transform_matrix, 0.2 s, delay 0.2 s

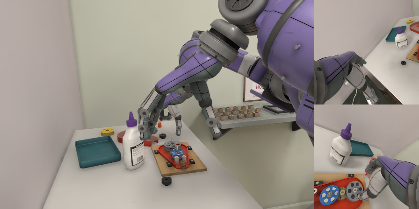R 479 -104 972, 1 0 -100, 92 -40 1, 68, tips 15 5 124, 24 88 125, 6 88 125, -10 40 66. L 458 285 1108, 0 0 -100, -98 20 0, 96, tips 15 12 123, 21 -106 124, 4 -106 125, -13 -107 122. Base. Camera 491 721 1261, 1 -97 -23, -100 0 -5
right matrix: 0.401 0.916 0.006 0.479 0.916 -0.401 -0.005 -0.104 -0.002 0.007 -1.000 0.972; gripper: 0.068; thumb: 0.015 0.005 0.124; index: 0.024 0.088 0.125; middle: 0.006 0.088 0.125; ring: -0.010 0.040 0.066
left matrix: -0.196 -0.981 -0.002 0.458 -0.981 0.196 0.001 0.285 0.000 0.002 -1.000 1.108; gripper: 0.096; thumb: 0.015 0.012 0.123; index: 0.021 -0.106 0.124; middle: 0.004 -0.106 0.125; ring: -0.013 -0.107 0.122
base: 0.000 0.000 0.000

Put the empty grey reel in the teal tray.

right matrix: 0.346 0.938 0.001 0.460 0.938 -0.346 0.003 -0.085 0.003 0.000 -1.000 0.938; middle: 0.006 0.089 0.125; ring: -0.010 0.040 0.065
left matrix: -0.196 -0.981 -0.001 0.458 -0.981 0.196 0.000 0.285 0.000 0.001 -1.000 1.108
